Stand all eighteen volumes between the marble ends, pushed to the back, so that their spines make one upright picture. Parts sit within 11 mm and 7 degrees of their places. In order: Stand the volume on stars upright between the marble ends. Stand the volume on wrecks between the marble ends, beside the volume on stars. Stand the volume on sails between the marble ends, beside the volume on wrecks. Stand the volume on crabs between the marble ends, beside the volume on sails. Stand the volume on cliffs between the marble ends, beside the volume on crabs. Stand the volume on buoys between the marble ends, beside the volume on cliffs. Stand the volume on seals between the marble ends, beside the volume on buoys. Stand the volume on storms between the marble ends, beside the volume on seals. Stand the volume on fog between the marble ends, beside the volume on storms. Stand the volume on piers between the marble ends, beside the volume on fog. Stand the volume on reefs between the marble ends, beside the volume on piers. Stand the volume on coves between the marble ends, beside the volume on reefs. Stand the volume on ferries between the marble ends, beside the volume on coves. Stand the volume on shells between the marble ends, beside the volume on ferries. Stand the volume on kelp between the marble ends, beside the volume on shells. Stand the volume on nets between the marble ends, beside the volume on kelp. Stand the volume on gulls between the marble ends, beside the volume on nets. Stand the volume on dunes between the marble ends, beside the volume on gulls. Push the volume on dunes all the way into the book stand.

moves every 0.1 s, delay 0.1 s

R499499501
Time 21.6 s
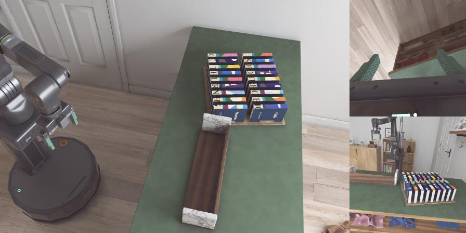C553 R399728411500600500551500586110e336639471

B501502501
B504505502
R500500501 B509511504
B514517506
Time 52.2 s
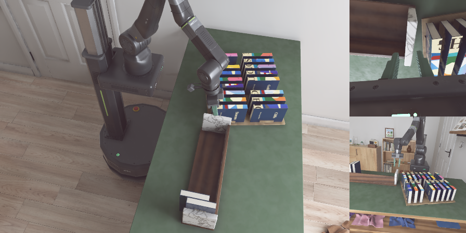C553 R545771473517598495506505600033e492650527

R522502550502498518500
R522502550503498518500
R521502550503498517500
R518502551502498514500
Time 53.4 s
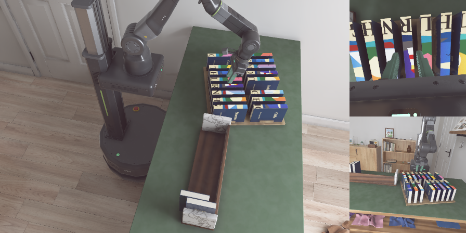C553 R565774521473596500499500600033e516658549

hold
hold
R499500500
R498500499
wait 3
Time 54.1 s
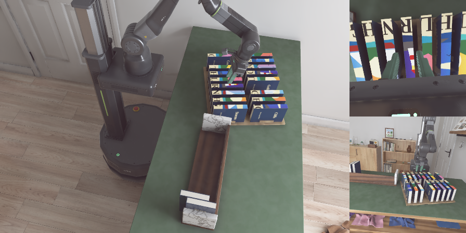C553 R565774520473596500499500600033e516658549

R499513501
R499527501500501500500
R500533501
R500530501
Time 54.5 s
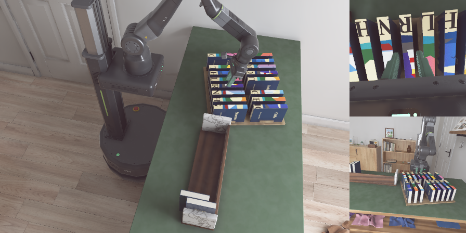C553 R565782521472596500500500600033e519660548

R499524501
R498518500
R498510500
hold
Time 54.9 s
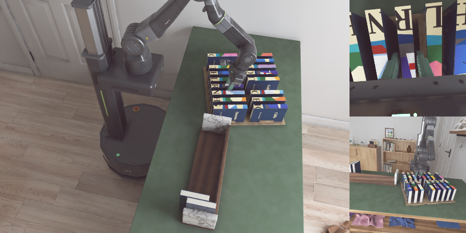C553 R565791521472596500500500600033e525666547

hold
hold
R500499500500500500467
hold
hold
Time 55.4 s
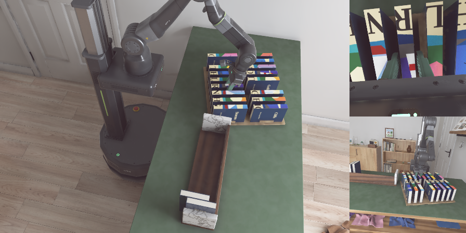C553 R565792521473596500500500600033e525666547

hold
hold
hold
R499494500
R499483500
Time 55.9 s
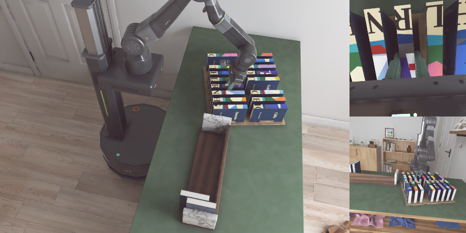C553 R565792521473596500500500600024e525666547

R497468500500500499500
R494455501500500497500
R491448502499501494500
R489446503499501492500
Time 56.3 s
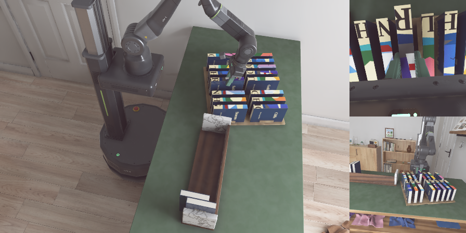C553 R563777521476597500500500600024e517659548

R487448501499501490500
R485449496499501489500
R482455487499502487500
R480465474498502484500
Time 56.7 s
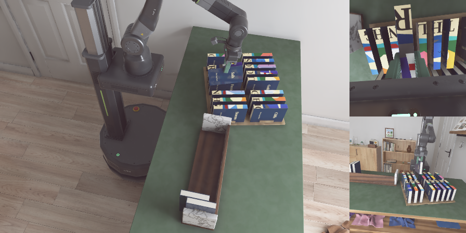C553 R558755520491600498502502600024e496646552

R480477463498502483500
R480488455498502483500
R480495452498502483500
R480497451498502483500
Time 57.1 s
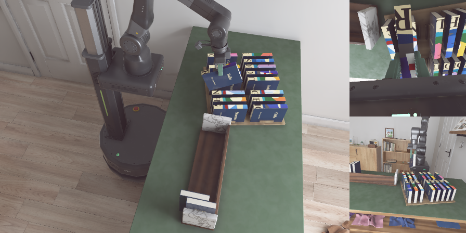C553 R549747504517598496506503600024e477639551

R480498451498502484500
R481498450497503484500
R481499450497503483500
R481501451498502483500
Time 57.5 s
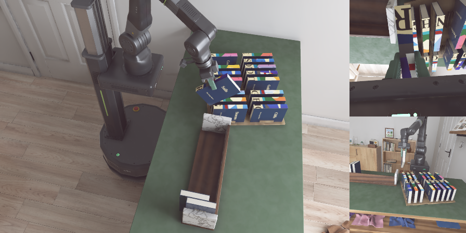C553 R541747482540591492510505599024e470638547

R481503451498502483500
R482506451498502483500
R483509452498502482500
R484511452497502482500
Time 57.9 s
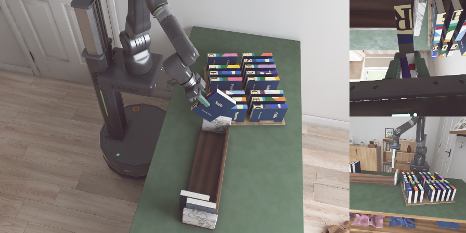C553 R533749461562577488514504599024e469640535

R484514453497503483500
R484516455498502483500
R485519456498502482500
R486521456498502482500
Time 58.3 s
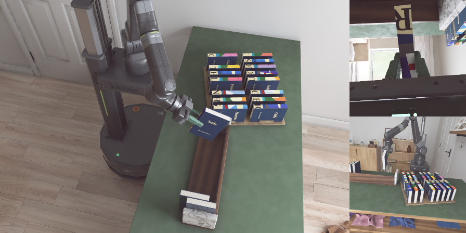C553 R526756441579559483518503598024e467648513

R487522457498502483500
R486522457498502485500
R485522458498502487500
R484523459499501489500
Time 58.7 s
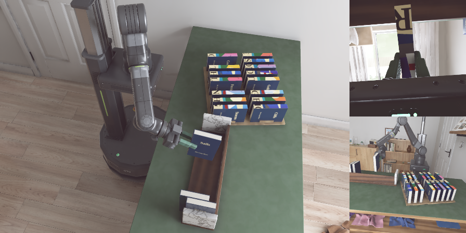C553 R519766421590538479522501598024e462663489

R483523459499501492500
R481523458499501495500
R480523458499501497500
R480524458
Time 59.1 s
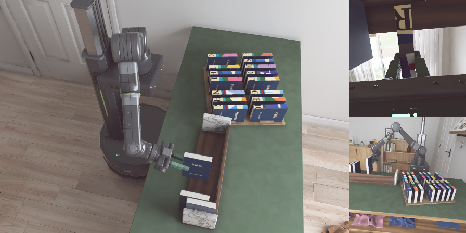C553 R512777403593528478523500597024e456681473

R481522461
R483519466
R488513475
R494506487
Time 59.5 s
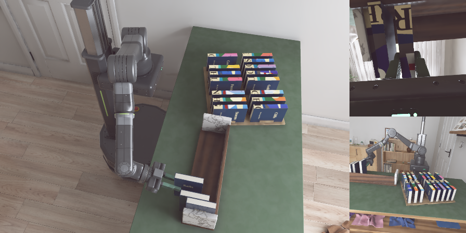C553 R503786386593528478523500597024e451697463

R498501496
R499500500
R500499500500500499500
hold
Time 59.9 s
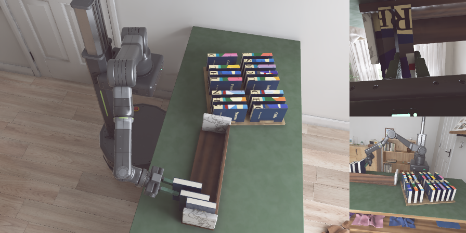C553 R502788384593528477523500597024e450701461

R500498501
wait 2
R500498502
R500498503
hold
R500498501500500499500
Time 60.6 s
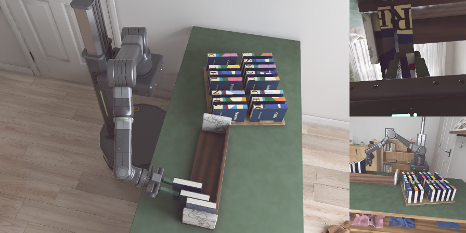C553 R503788384593528478523500597024e450701461

hold
R500499500
R502503495
R504506490
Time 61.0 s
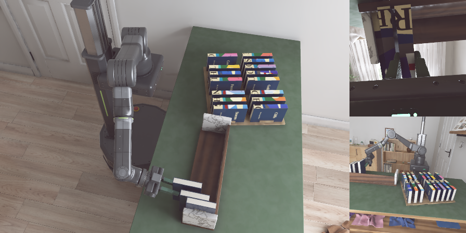C553 R503788384594527478523500597024e450701461

R507506490499501499500
R510503493
R513500496
R515500496
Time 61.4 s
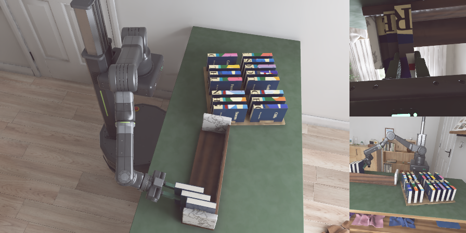C553 R505790380594527478523500597024e452706459

R514501496
R511501497
R507500498
hold
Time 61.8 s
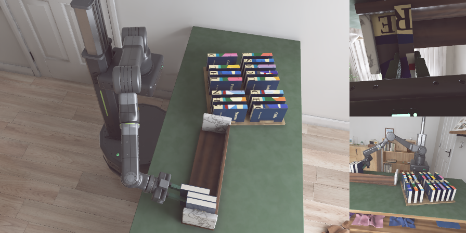C553 R510791379594527478523500597024e455708459

hold
R502500499500501500510
R502500499500501500509
hold
hold
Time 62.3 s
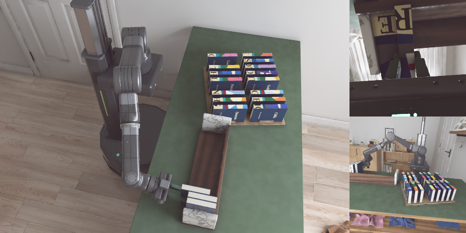C553 R511791379594527478523500597024e455708459

hold
hold
R497497502500500501500
R487493504500500502500
